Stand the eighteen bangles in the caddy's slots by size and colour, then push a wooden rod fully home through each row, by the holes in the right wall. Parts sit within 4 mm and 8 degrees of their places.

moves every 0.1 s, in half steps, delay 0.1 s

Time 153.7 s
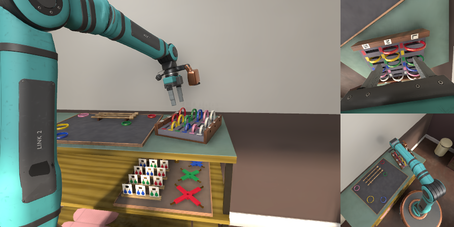C515 R506546472521597490542500591083

R356514498492496484500
R355514496492496484500
R355514496494496483500
R355512496494496483500
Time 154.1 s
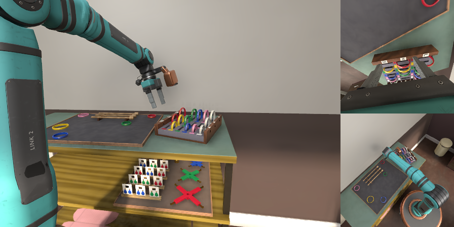C515 R483549472531594486541500591083

R355512496492496484500
R356514498492498484500
R356514498492498484500
R355514496492498484500
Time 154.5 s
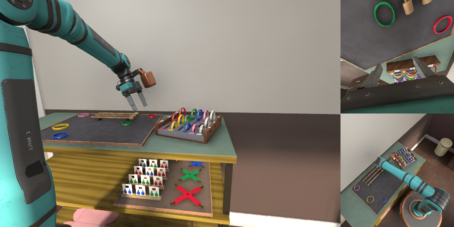C515 R460551472541590483539500592083

R355514496492496484500
R356512498492496484500
R356512498493496485500
R356514498492498484500
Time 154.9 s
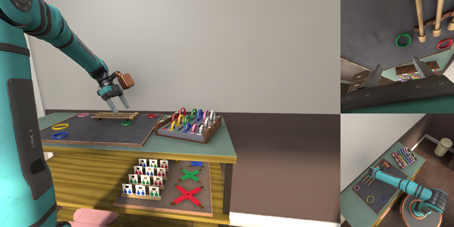C515 R438553472550585481537500593083

R355514496492498484500
R355514496492498484500
R355514496492496484500
R356514498492496484500
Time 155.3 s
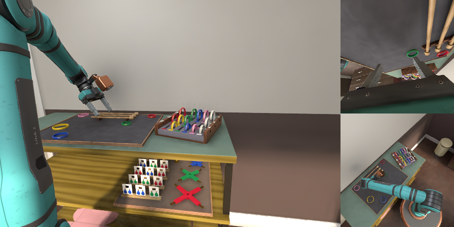C515 R415556472558579478535500594083

R356514498494496483500
R354516499494498483500
R356516498494498483500
R357516500492498484500
